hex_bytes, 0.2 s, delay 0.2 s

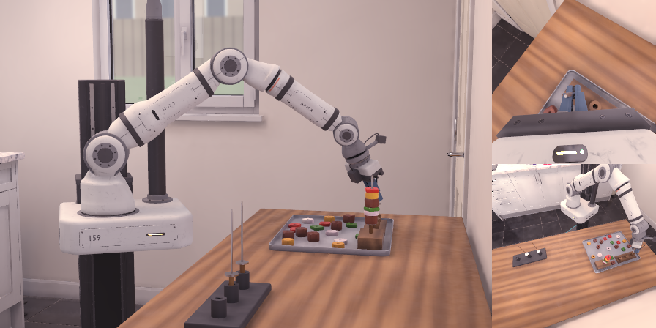R 376 345 2004, 44 87 21, 43 0 -90, 4. Base. Camera 432, 0 12 99, 100 0 0

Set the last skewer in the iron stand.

850801777800800800FFD800800800
